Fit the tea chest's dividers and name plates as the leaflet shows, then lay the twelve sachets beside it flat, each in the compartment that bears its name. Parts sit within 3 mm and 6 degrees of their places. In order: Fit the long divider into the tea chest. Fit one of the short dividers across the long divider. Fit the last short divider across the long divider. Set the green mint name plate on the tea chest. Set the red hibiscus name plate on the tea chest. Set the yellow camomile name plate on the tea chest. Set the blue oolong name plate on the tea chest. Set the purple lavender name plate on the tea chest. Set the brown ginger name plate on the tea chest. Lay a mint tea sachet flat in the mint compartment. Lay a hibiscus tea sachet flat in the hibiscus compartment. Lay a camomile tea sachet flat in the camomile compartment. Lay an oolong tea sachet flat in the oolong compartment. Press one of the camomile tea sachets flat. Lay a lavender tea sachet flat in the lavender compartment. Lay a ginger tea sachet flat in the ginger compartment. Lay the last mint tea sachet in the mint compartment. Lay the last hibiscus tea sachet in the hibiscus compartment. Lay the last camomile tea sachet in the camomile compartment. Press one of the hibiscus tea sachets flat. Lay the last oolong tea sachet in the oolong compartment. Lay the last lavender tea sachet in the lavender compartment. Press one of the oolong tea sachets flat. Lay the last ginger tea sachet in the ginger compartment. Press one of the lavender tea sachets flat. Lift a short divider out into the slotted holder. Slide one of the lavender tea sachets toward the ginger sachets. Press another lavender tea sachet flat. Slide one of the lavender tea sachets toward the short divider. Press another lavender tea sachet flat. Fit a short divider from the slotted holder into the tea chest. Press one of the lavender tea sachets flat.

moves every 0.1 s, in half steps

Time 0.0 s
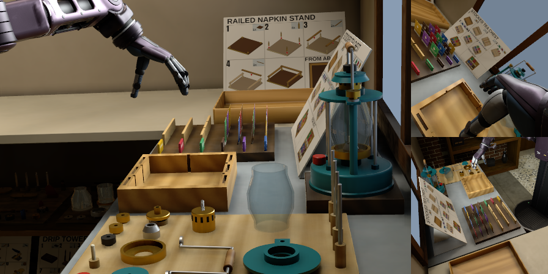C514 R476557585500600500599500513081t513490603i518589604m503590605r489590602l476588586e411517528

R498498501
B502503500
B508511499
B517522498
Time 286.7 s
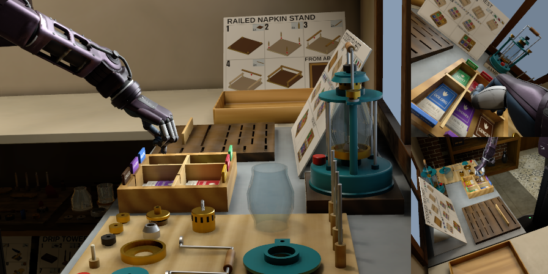C514 R474585579501600508599500488000t528548573i514543605m505538571r491535568l479534566e406506542

Rt491489497i500498499m500498493l503498485
Rt496497497m500500495r500500495l501500495
R498504501504500502500t499500498r500501496
R499512498513500501500t499500498
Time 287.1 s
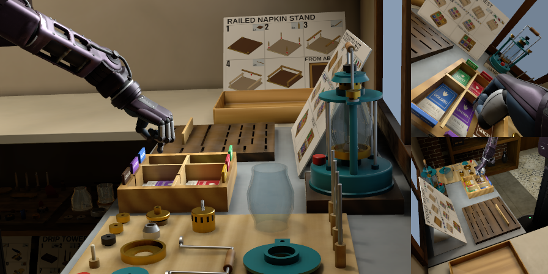C514 R474585579501600509599500488000t520537570i515539604m505537563r491534557l481532551e406506542

R497522495523500502500t498500498l500500499
R497530492530500502500
R496540493528500503500i500501501
R498550494520502501500
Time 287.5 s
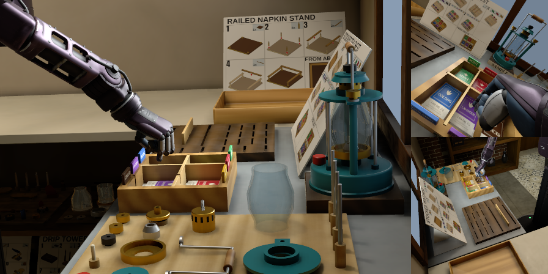C514 R474590578500597523599503488000t518536568i515538604m505537562r491534556l481532550e405507542

R497554499510500501500
R498548501504500500500
R498536501
R500524500
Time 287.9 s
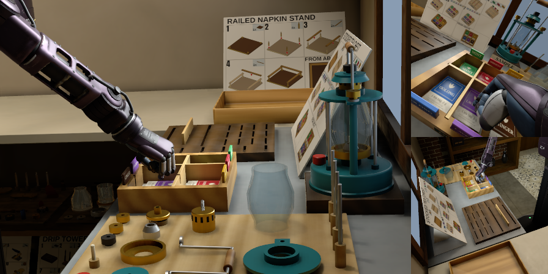C514 R473599578499595530599505488000t518537568i515540604m505537562r491534556l481532550e408511543

R499516503
R499508503501500502500
R498504501i500499500
R497502495
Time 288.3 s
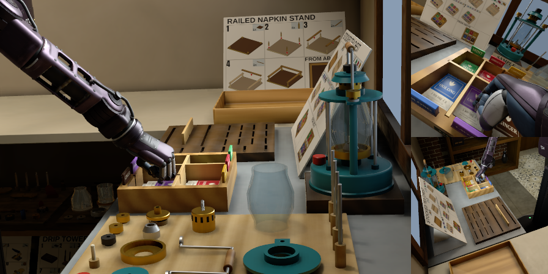C514 R473602578499595531599505488000t518537568i515538604m505537562r491534556l481532550e409513544

R496502493i500501500
R495502489i499504501
R496502491i499503501
R496500491
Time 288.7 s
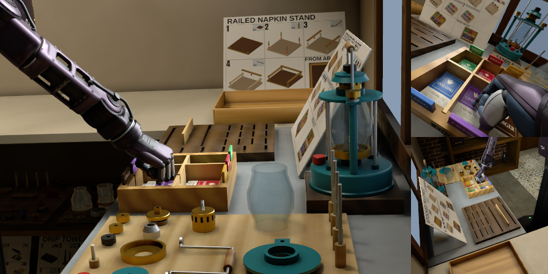C514 R473602576499595531599505488000t518536568i515537604m505537562r491534556l481532550e408512543

R495502492
R495502492i499504501
R495502492i499505501
R495502492
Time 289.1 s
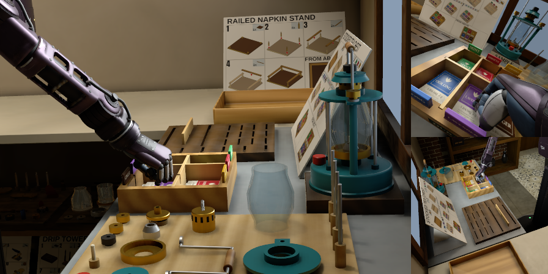C514 R472602575499595531599505488000t518536568i515538604m505537562r491534556l481532550e407512543

R497502492
hold
R499496498i499505502
R498488501
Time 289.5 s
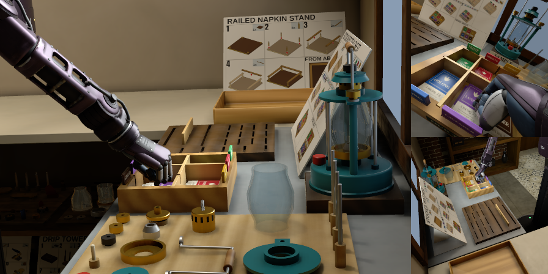C514 R472601574499595531599505488000t518536568i515539604m505537562r491534556l481532550e407511543

R499484510i499506502
R504486528i500501500e508496502
R505492542i500498499e515502505
R507498548e519508507
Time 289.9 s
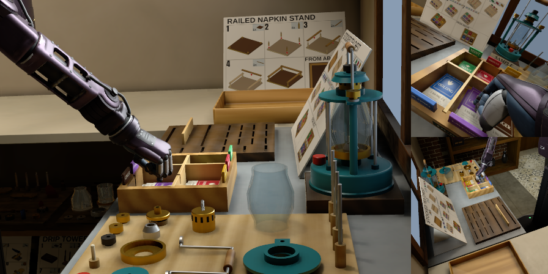C514 R472599578499595530599505488000t518537568i514542605m505537562r491534556l481532550e408510543

R504504540i500497499e516510506
R502508525i500499500
hold
R499504503
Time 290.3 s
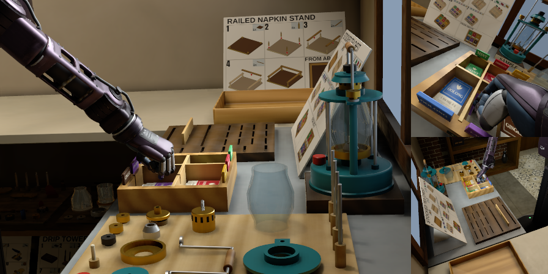C514 R473600583498595530599505488000t518537568i514540605m505537562r491534556l481532550e410512544

hold
hold
hold
R506500501497500499500
R511502502
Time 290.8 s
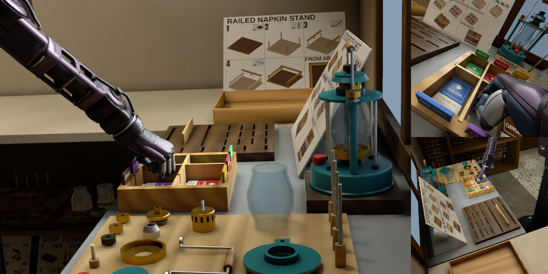C514 R473601583499596530599505488000t518537568i514540605m505537562r491534556l481532550e410512544

R509504503
R505506504
R500506500
R499502498
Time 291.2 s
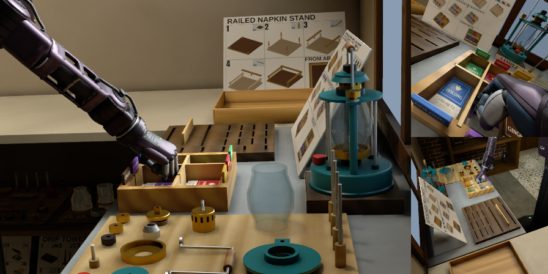C514 R474602583499596529599505488000t518537568i514540605m505537562r491534556l481532550e412513545

R500500496
R498498494
hold
hold
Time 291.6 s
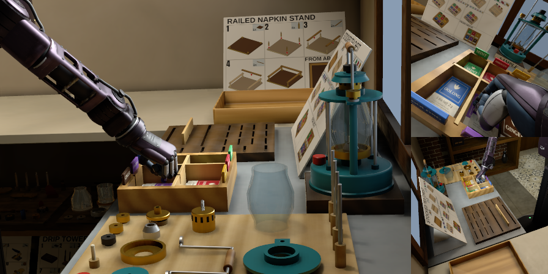C514 R474602582499596529599505488000t518537568i514540605m505537562r491534556l481532550e411513545

R497500502
R495498503
R493498504
R493498504
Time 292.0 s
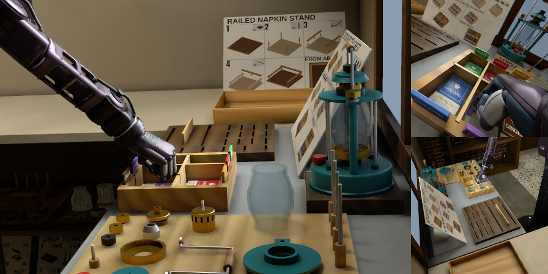C514 R474602582499596529599505488000t518537568i514540605m505537562r491534556l481532550e411513544

R495500503
hold
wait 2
R499504503
R499508503502502499500
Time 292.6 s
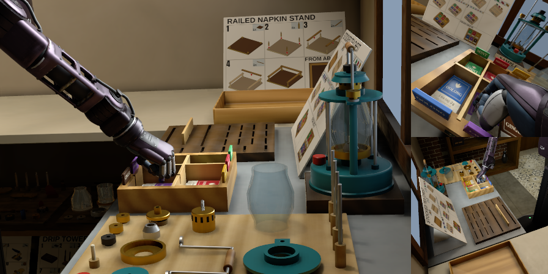C514 R473602582499596529599505488000t518537568i514540605m505537562r491534556l481532550e410513544

hold
R498504504
R500504504
hold
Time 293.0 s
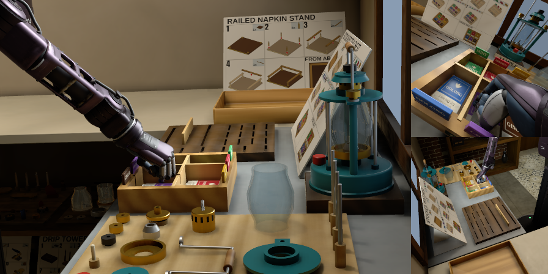C514 R473602582500595530599504487000t518537568i515539604m505537562r491534556l481532550e410514544

R502504503i500502501
R504504502
hold
R506502501i499504501
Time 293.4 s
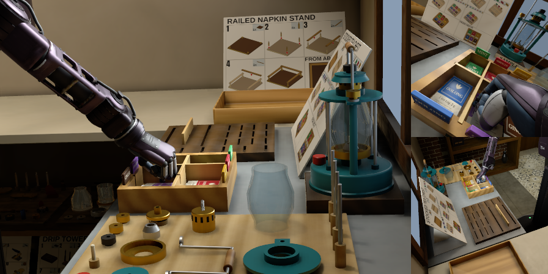C514 R474603583500595530599504487000t518537568i515539604m505537562r491534556l481532550e411514545

R503502501
hold
hold
R498498501
R498494501498498501500
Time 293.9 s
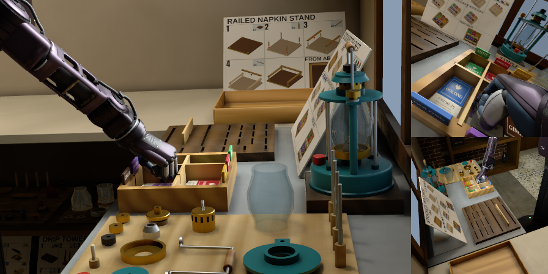C514 R474603583499595530599505487000t518537568i515538604m505537562r491534556l481532550e411514545

R499494498i499505502
R501496497
R500498496i500501500
R500498496
